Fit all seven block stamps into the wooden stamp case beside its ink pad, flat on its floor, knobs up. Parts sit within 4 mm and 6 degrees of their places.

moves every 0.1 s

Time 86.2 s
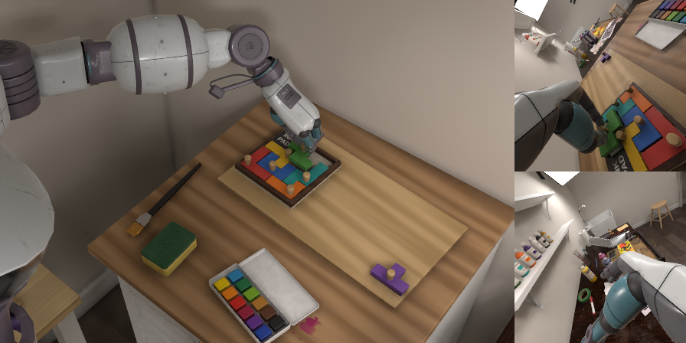C547 R616698328563552558559517421119t521486652i530630654m506630655e508765298 L521749500524595521429503570001t521457653i524427655m509445580e388684473

hold
L501501500499500499500
L501503501499500498500
L501505501
L500506500
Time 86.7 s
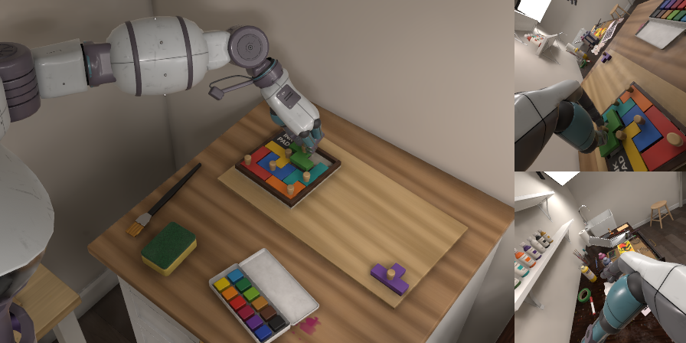C547 R616698328562552558559517421119t521486652i530630654m506630655e508765298 L521750500526595520429505570001t521457653i524427655m509445580e388685472

L500506500
L500506500
hold
L500501500
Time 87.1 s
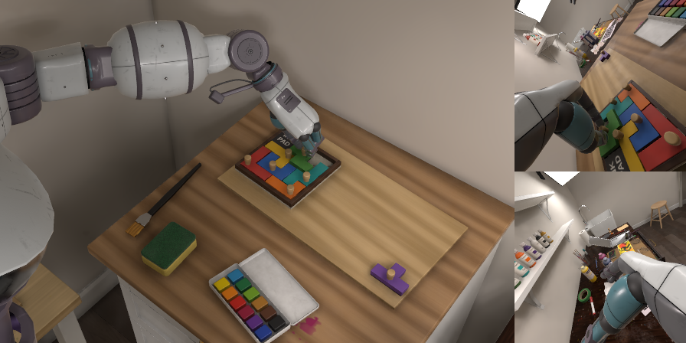C547 R616698328563552558559517421119t521486652i530630654m506630655e508765298 L521753500526595520429505570001t521457653i524427655m509445580e388687472

hold
hold
L499502500
L499505500500499499500
